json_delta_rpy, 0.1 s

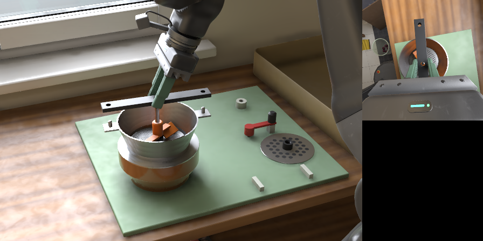R 598 -46 987, 21 35 -91, 85 -52 0, 25. Camera -139 662 1571, 58 -62 -53, -73 -68 -1

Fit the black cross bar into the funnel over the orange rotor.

{"arm": {"position": {"x": 0.4, "y": 0.1, "z": -2.8}, "grip": 0.00}}
